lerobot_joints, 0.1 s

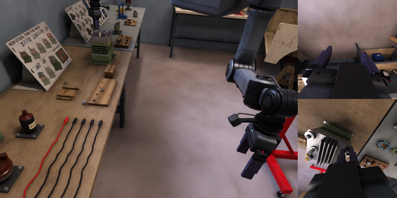R joints 81 112 -124 63 -52 21 61, 13 -809 218, 0 0 -100, -25 -97 0, 16. L joints -3 -2 31 113 19 -105 69, 361 441 192, 13 -4 -99, 87 48 9, 94. Torso joints 628. Base. Camera 880 488 673, -63 -54 -57, -69 72 8
{"right_j1.pos": 80.5, "right_j2.pos": 112.4, "right_j3.pos": -123.8, "right_j4.pos": 63.1, "right_j5.pos": -52.3, "right_j6.pos": 21.2, "right_j7.pos": 61.0, "right_grip.pos": 17, "left_j1.pos": -2.7, "left_j2.pos": -2.4, "left_j3.pos": 30.7, "left_j4.pos": 112.9, "left_j5.pos": 19.3, "left_j6.pos": -105.1, "left_j7.pos": 69.2, "left_grip.pos": 100, "t1.pos": 628.4, "forward.pos": 0.0, "left.pos": 0.0, "turn_left.pos": 0.0}

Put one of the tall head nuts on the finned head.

{"right_j1.pos": 87.6, "right_j2.pos": 113.2, "right_j3.pos": -124.9, "right_j4.pos": 60.4, "right_j5.pos": -57.3, "right_j6.pos": 18.3, "right_j7.pos": 83.9, "right_grip.pos": 0, "left_j1.pos": -2.7, "left_j2.pos": -2.4, "left_j3.pos": 30.7, "left_j4.pos": 112.8, "left_j5.pos": 19.3, "left_j6.pos": -105.1, "left_j7.pos": 69.2, "left_grip.pos": 100, "t1.pos": 628.5, "forward.pos": -0.1, "left.pos": -0.1, "turn_left.pos": 0.0}
